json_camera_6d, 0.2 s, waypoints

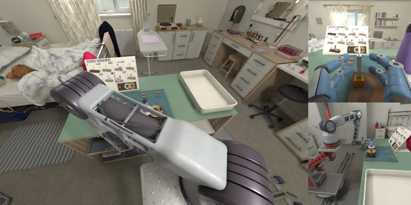R -168 62 707, -18 -75 64, 98 -15 9, 46, tips 19 -31 147, 18 31 146, -18 31 146, -18 -31 147. Base. Head -10 49. Camera 1456, 0 -66 -75
{"arm": {"position": [-0.168, 0.062, 0.707], "rotation": [-0.031, -0.643, -0.765, 0.984, -0.154, 0.090], "gripper": 0.046, "thumb": [0.019, -0.031, 0.147], "index": [0.018, 0.031, 0.146], "middle": [-0.018, 0.031, 0.146], "ring": [-0.018, -0.031, 0.147]}, "base": [0.000, 0.000, 0.000], "head": [-0.176, 0.855]}

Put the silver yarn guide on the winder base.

{"arm": {"position": [-0.165, 0.074, 0.690], "rotation": [-0.031, -0.643, -0.765, 0.984, -0.154, 0.090], "gripper": 0.045, "thumb": [0.019, -0.031, 0.147], "index": [0.018, 0.030, 0.146], "middle": [-0.018, 0.031, 0.147], "ring": [-0.018, -0.031, 0.146]}, "base": [0.000, 0.000, 0.000], "head": [-0.176, 0.857]}
